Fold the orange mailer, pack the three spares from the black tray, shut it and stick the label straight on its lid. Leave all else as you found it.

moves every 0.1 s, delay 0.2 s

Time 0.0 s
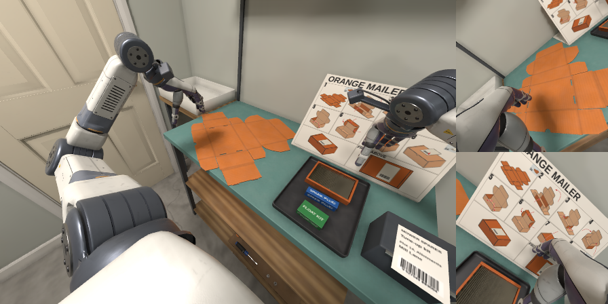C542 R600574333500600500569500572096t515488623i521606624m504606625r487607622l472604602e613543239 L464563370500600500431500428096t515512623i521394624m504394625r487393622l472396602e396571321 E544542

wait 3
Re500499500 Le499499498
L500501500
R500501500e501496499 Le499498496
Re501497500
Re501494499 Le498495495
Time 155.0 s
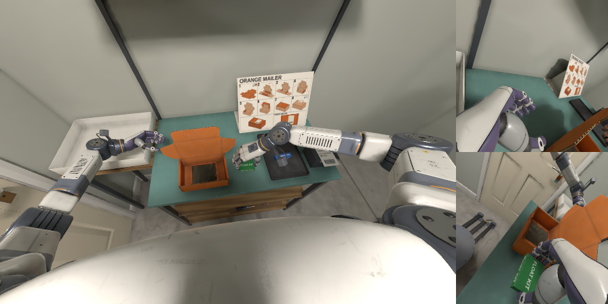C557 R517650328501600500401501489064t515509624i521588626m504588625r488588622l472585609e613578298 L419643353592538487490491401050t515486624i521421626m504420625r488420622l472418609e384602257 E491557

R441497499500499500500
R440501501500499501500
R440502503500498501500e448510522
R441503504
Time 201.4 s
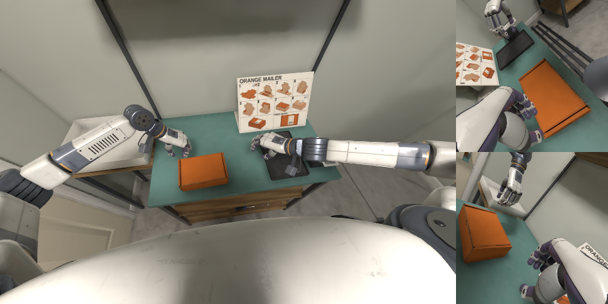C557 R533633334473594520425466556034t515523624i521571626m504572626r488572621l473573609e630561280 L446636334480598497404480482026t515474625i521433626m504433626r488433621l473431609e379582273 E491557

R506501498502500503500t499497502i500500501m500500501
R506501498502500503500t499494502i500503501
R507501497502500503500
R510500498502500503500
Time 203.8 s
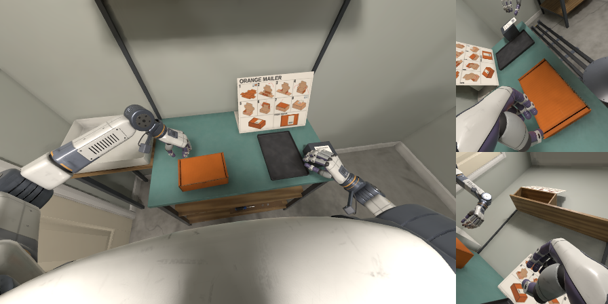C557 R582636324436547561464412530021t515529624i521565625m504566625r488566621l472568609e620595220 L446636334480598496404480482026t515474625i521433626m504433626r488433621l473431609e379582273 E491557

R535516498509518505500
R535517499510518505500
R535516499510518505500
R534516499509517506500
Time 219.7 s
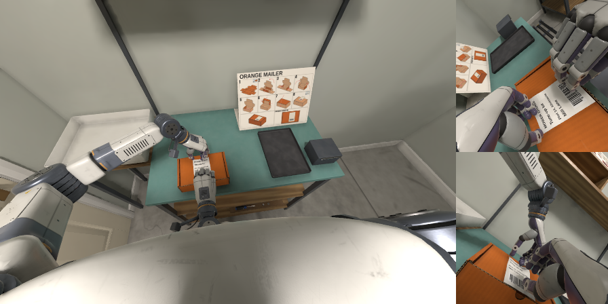C557 R471644311488572569487430570014t515532624i521562625m504561626r488562622l473564609e564632253 L463648338482598497404482481026t515474625i521433626m504433626r488433621l473431609e390590282 E491557

L494515501
L495512501
L497508501
L498505501m501500500
L500503501i500489501
hold
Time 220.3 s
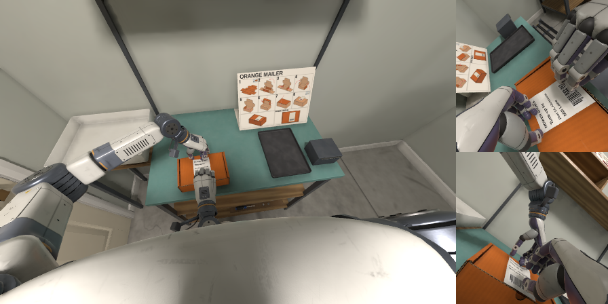C557 R471644311488572569487430570014t515532624i521562625m504561626r488562622l473564609e564632253 L464648338481598496404481481026t515474625i521433626m503433626r488433621l473431609e391590282 E491557

L501503501
hold
L500503500
Li500493500m500500499
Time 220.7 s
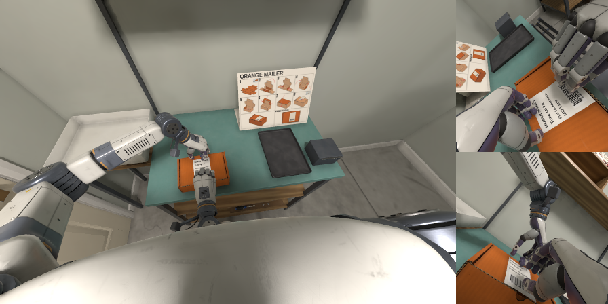C557 R471644311488572569487430571014t515532624i521562625m504561626r488562622l473564609e564632252 L464647337480598496404479481027t515474625i521431626m504433626r488433621l473431609e391590282 E491557

hold
Li500494500
Li500495501
Li500496501
L500502501
L500503503i500497501
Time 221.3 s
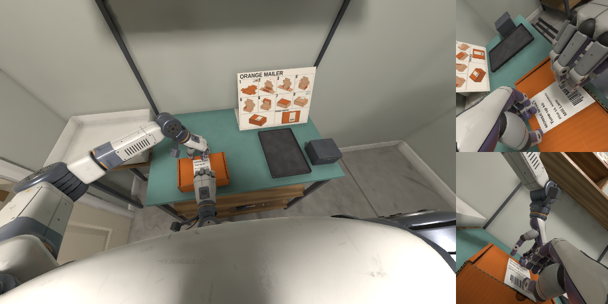C557 R471644311488572569487430571014t515532624i521562625m504561626r488562622l473564609e564632252 L464648337480598496404479481027t515474625i521430625m504433625r488433621l473431609e391590282 E491557

L499502505
L498502505i500497501
L498502506i499498501
L498503506
Li499499500
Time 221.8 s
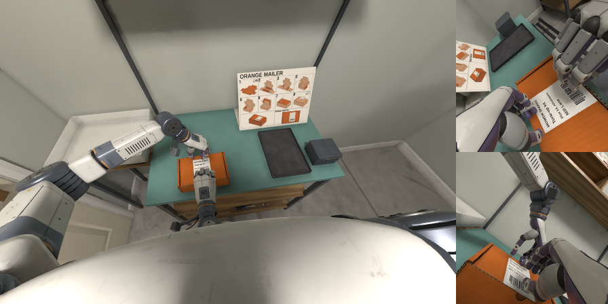C557 R471644311488572569487430571014t515532624i521562625m504561626r488562622l473564609e564632252 L464648339480598496404479481027t515474625i521430626m504433625r488433621l473431609e392590282 E491557

Li500499500
Li500499500
Li500500501
Li500501500
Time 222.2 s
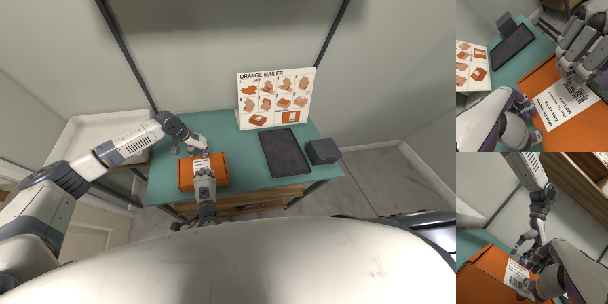C557 R471644311488572569487430571014t515532624i521562625m504561626r488562622l473564609e564632252 L464648340480598496404479481026t515474625i521432626m504433625r488433621l473431609e392590283 E491557

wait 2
R513495489t500492500i500507500m500508499r500508500l500507500 L497495499
R528489479i500508500l500508500 L496488495500501501500
R539486474e539493488 L500485484i500501500
R541485478 L505491473
R542484487 L504503479
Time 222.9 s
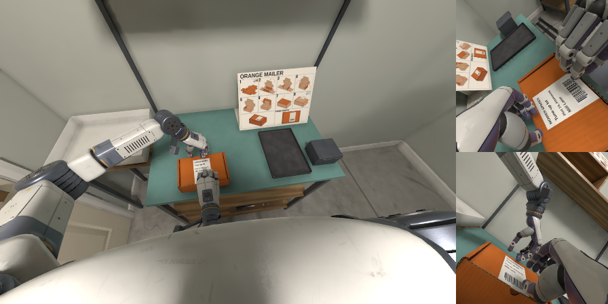C557 R477642307488572568487431571025t515527624i521567625m504567625r488568622l473569609e570631249 L463646339479598496404479481026t515474625i521432626m504433625r488433621l473431609e392589282 E491557

R543484496 L502512491
R544484502 L499517500
R542485504 L500516501
R528490502 L500510500
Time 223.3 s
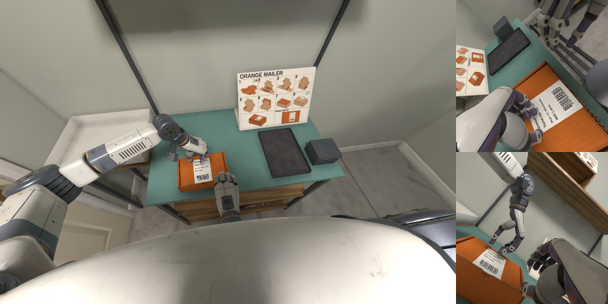C557 R493635301488572568487430571030t515524624i521569625m504569625r488570622l473572609e586626247 L464645332479598497404479482026t515474625i521433626m504433625r488433621l473431609e389589280 E491557

L499507499
Li500496501m500499501
Li500495501
Li500494501
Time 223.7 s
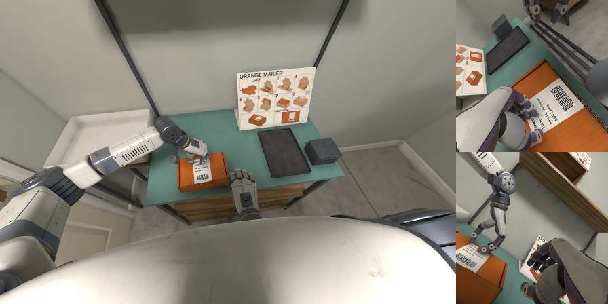C557 R505631302488572568487430571030t515524624i521570625m504569625r488570622l472572609e597621247 L464648332479598497404479482023t515474625i521437625m504434624r488433621l473431609e389591279 E491557

R500500501
Li501493502m499498502
hold
Li501492502
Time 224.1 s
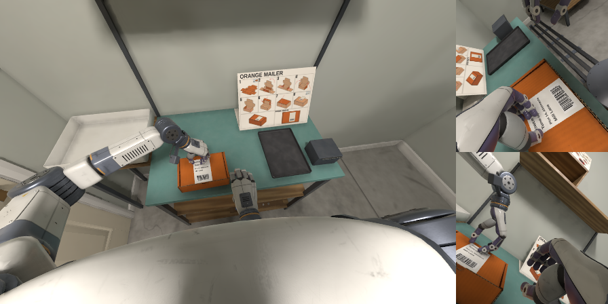C557 R505631302488572569487430571030t515524624i521570625m504569625r488570622l472572609e597621247 L464648332480598497404480482023t515474625i521436624m504434624r488433621l473431609e389591279 E491557

Li501492502
Li501491502m500497502
hold
Li501490502
R501500500
Li500489502m500496502
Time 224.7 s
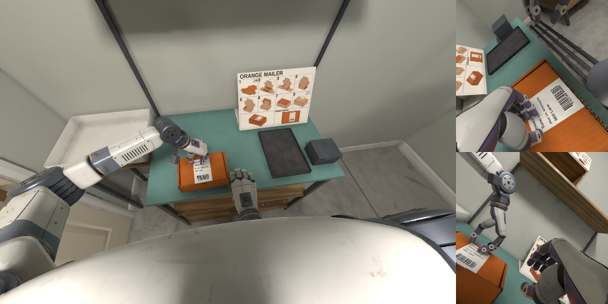C557 R505631302488572569487430571030t515524624i521570625m504569625r488570622l472572609e597621247 L464648332480598497404480482024t515474625i521436625m504434625r488433621l473431609e389591279 E491557

hold
R500500500
Re500500504 Li500488501
hold
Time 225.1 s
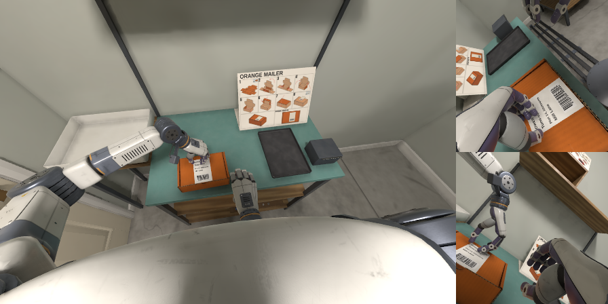C557 R505631302488572569487430571030t515524624i521570625m504569625r488570622l472572609e598621247 L464648332480598497404480482024t515474625i521435625m504434625r488433621l473431609e389591279 E491557

L499504500m500496502
L499499499i501489502
L499493499
L500487500i501494501
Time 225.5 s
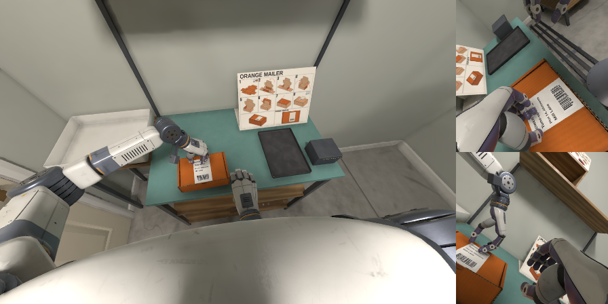C557 R505631302488572569487430571030t515524624i521570625m504569625r488570622l472572609e598620248 L464648332479598497404479482027t515474625i521431625m504433626r488433621l473431609e389590279 E491557

L502485493i500503500m500501499
R500500500 L505489475i499508499m500503498
L505498468i499509499
L503509477
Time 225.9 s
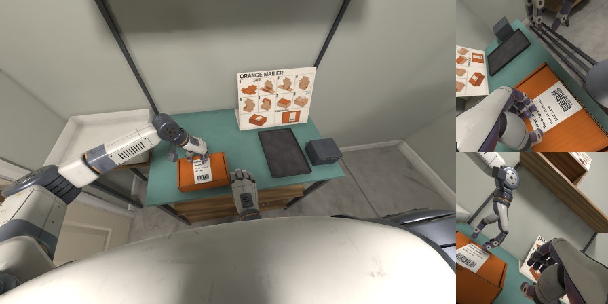C557 R505631301488572569487430571030t515524624i521570625m504569625r488570622l472572609e598620247 L464643330479598496404479482030t515474625i522426626m504431626r488433621l473431609e388589279 E491557

L501516493e499504496
L501519500e502504499
L501516501
L500509500
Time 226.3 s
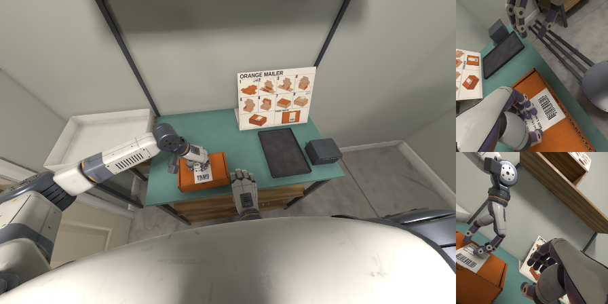C557 R505630302488572569487430571030t515524624i521570625m504569625r488570622l472572609e598620248 L466647322479598496404479482026t515474625i521433626m504433625r488433621l473431609e386590275 E491557

hold
Li500496501m500498501
hold
Li501495502
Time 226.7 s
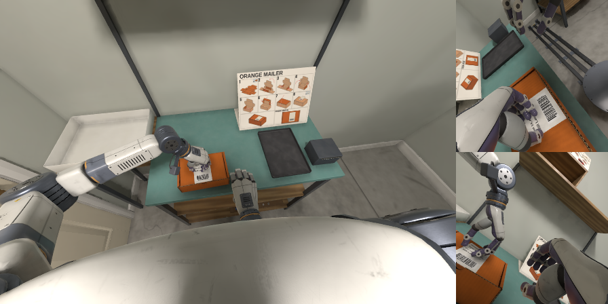C557 R505631302488572569487430571030t515524624i521570625m504569625r488570622l472572609e598620248 L466649323480598497404479482023t515474625i521436625m504434624r488433621l473431609e386591276 E491557

Lm500498502
Li501494502
Lm500497502
Li500493501
hold
Li500492501
L498501499
L498495499
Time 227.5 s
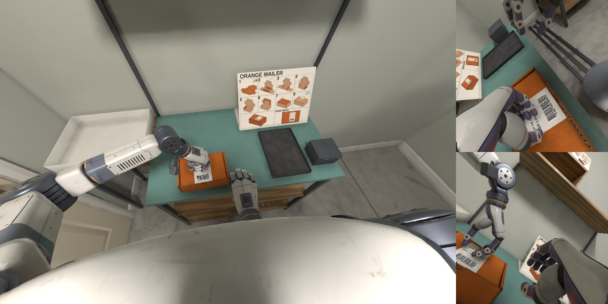C557 R505631302488572569487430571030t515524624i521570625m504569625r488570622l472572609e598620248 L466648323480598497404480482024t515474625i521435625m504434625r488433621l473431609e386591275 E491557

L499489500i501494501m500497501
L500485499i500500501m500499500
L503487485i500504500m500501499
L506493470i500505499m500502499
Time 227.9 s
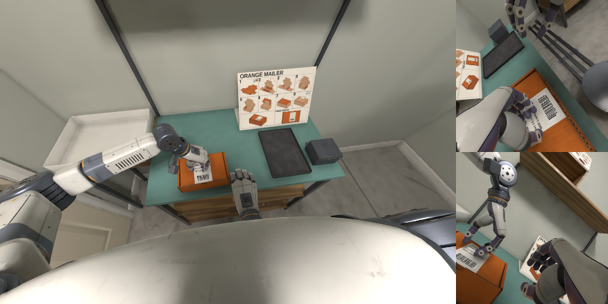C557 R505631301488572569487430571030t515524624i521570625m504569625r488570622l472572609e598620247 L466646322479598496404479482029t515474625i521428626m504431627r488433621l473431609e386590275 E491557

L505504472i500504499
L502512487
L500518498
L500519501
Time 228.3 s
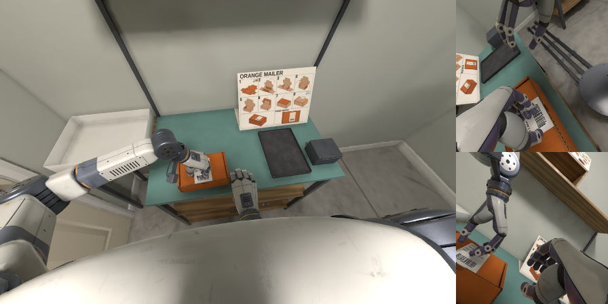C557 R505630302488572569487430571030t515524624i521570625m504569625r488570622l472572609e598620248 L467644314479598497404479482026t515474625i521433626m504433626r488433621l473431609e384590273 E491557

L500513500
hold
Li500497501
Li500496501
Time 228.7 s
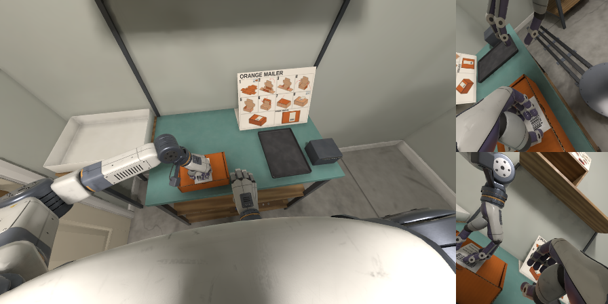C557 R505631302488572569487430571030t515524624i521570625m504569625r488570622l472572609e598620248 L468649314480598497404479482023t515474625i521436625m504435625r488433621l473431609e384592272 E491557

Lm500497501
Li500495501
hold
L498506500i500494502
Lm500497502
Li500493502m500496502
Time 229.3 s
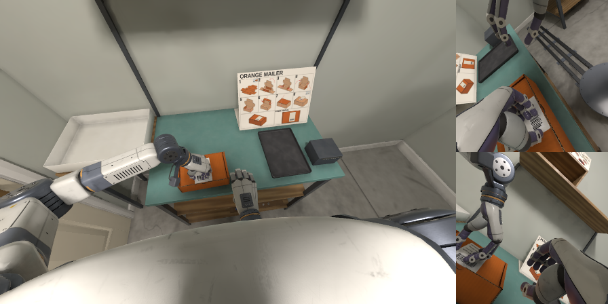C557 R505631302488572569487430571030t515524624i521570625m504569625r488570622l472572609e598620248 L468649314480598497404480482023t515474625i521436625m504434625r488433621l473431609e384592272 E491557

hold
L498503500
L498498500i500492502
L498492500i500492502m500496502
L499486500i500493501m500497501
L494482498i500501499m500501499
L482480495i500505499m500503499
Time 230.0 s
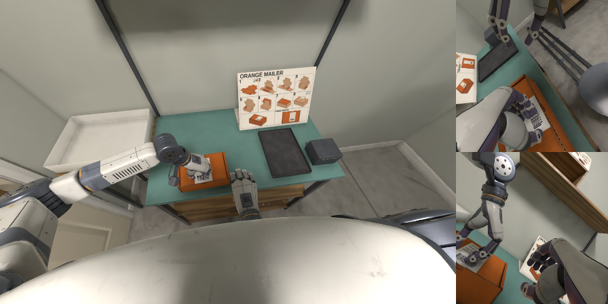C557 R505631301488572569487430571030t515524624i521570625m504569625r488570622l472572609e598620248 L467647313479598496404479482029t515474625i521429627m504431627r488433621l473431609e384591271 E491557

L470480492500500500500i500505499m500503499
L465479491i500503499
L464480491
L464482492
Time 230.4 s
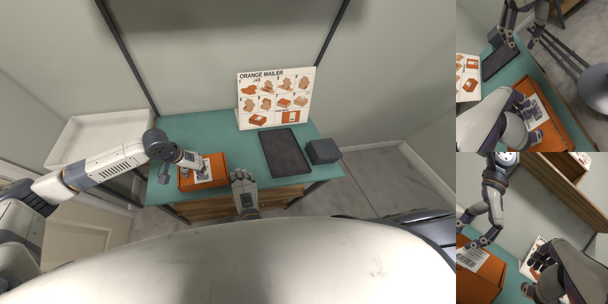C557 R505631302488572569487430571030t515524624i521570625m504569625r488570622l472572609e598620248 L461640312479598496404479482026t515474625i521432626m504433626r488433621l473431609e378587268 E491557

L464484492
L463485493
L462485493
L462486493
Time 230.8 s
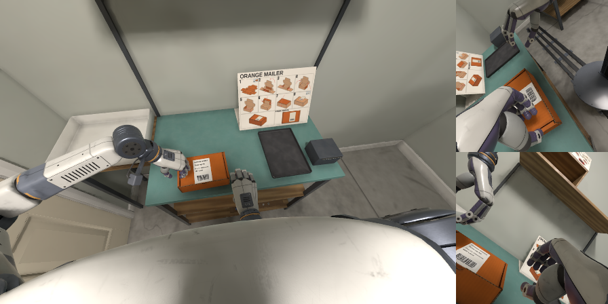C557 R505631302488572569487430571030t515524624i521570625m504569625r488570622l472572609e598620248 L447632308479598496404479482026t515474625i521433625m504433626r488433621l473431609e369578258 E491557

L469488494
L483494497
L495498500
L500500501
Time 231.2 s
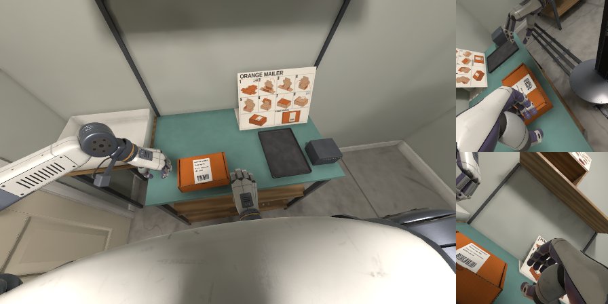C557 R505631302488572569487430571030t515524624i521570625m504569625r488570622l472572609e598620248 L432627306479598497404479482026t515474625i521433625m504433626r488433621l473431609e363570247 E491557

hold
hold
hold
hold
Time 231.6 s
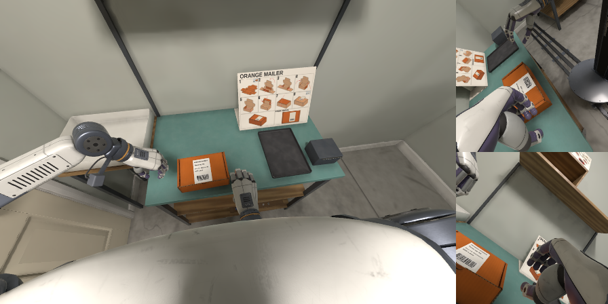C557 R505631301488572569487430571030t515524624i521570625m504569625r488570622l472572609e598620248 L431626305479598496404479482026t515474625i521433625m504433626r488433621l473431609e362569246 E491557

hold
hold
hold
hold
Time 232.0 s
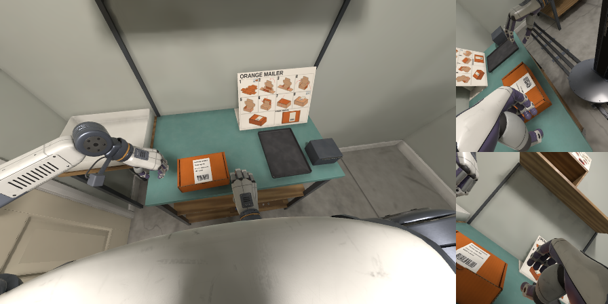C557 R505631302488572569487430571030t515524624i521570625m504569625r488570622l472572609e598620248 L431626305479598496404479482026t515474625i521433625m504433626r488433621l473431609e362569246 E491557

hold
hold
hold
hold
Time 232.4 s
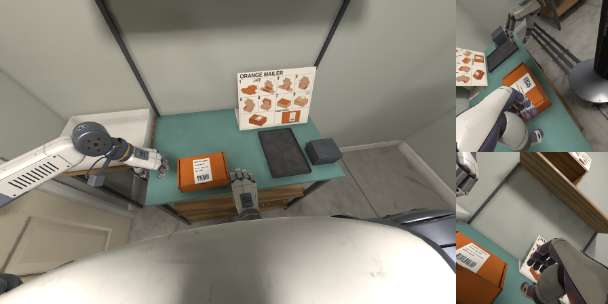C557 R505631302488572569487430571030t515524624i521570625m504569625r488570622l472572609e598620248 L431626305479598496404479482026t515474625i521433625m504433626r488433621l473431609e362569246 E491557

done
